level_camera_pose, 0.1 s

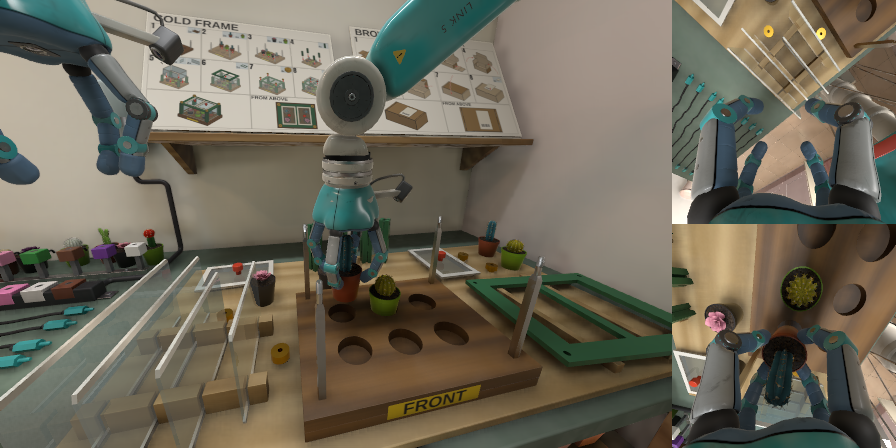R 13 157 290, 0 99 11, -37 10 -92, 42, tips 0 -28 123, 28 0 123, 0 27 123, -26 0 123. L -208 5 182, 0 100 0, 97 0 23, 63, tips 0 39 123, 38 0 123, 0 -38 123, -38 0 123. Base. Camera 1109, 0 29 96, 100 0 0
R503539322500599511463510408042t500500500i500500500m500500500r500500500 L448501296500600500597500523063t500500500i500500500m500500500r500500500 B500500500

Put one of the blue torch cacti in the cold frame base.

R502543322500599510465510407027t500508497i486500495m500487496r514500495
